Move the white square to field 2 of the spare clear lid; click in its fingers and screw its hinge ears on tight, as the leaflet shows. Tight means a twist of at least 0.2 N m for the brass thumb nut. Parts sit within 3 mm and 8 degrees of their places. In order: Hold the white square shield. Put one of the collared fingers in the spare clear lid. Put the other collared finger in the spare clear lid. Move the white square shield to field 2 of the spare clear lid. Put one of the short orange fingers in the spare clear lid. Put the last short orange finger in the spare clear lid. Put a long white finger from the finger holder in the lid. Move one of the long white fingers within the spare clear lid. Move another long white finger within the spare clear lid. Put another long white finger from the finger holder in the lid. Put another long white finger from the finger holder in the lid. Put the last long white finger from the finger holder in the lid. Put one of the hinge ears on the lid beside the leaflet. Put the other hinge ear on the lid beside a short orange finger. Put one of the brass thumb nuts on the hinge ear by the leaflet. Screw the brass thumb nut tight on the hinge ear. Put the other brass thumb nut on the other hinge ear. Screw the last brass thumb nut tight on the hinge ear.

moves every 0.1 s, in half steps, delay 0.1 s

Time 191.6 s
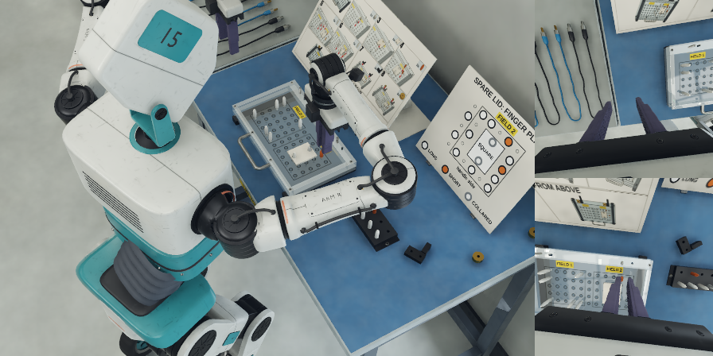C555 R524831505500600500532500405015e551772435 L461822587500600500546500411056e389772576

R543498438500568500500e510498428
R545500438500572500500
R545500438500572500500
R547500438498572500500
R546500436498572500500
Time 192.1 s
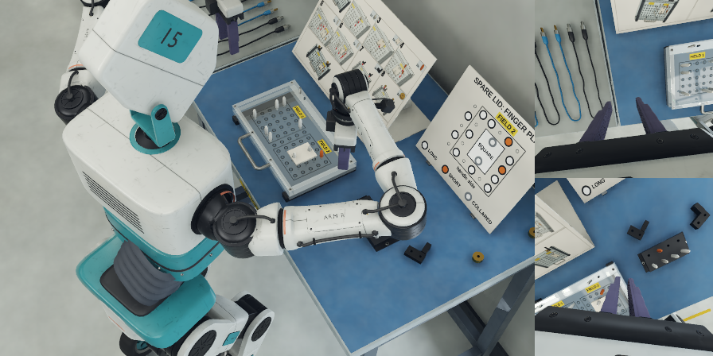C555 R536831488500600501466501406018e552773414 L461822587500600500546500411056e389772576

R545500436500572500500
R545500438500570500500
R545500438498570500500
R539512446498560500500
R526532463500540500500
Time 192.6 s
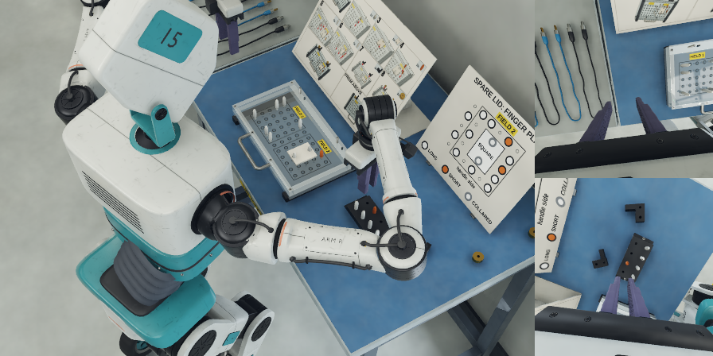C555 R548831471500600500416500446018e549777397 L461822587500600500546500411056e389772576

R514542480500520498500
R506540492e497506488
R502528500e499502496
R500512500e500500498
R500502500
